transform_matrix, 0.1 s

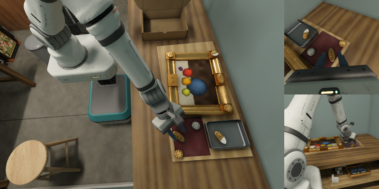R 489 477 59, 52 41 -75, 61 -79 -1, 39. Base. Camera 541 362 617, -39 -2 -92, 7 100 -6
matrix: 0.592 0.613 0.523 0.489 0.455 -0.790 0.412 0.477 0.666 -0.006 -0.746 0.059; gripper: 0.039
base: 0.000 0.000 0.000

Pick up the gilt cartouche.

matrix: 0.592 0.614 0.523 0.490 0.455 -0.790 0.411 0.479 0.666 -0.005 -0.746 0.055
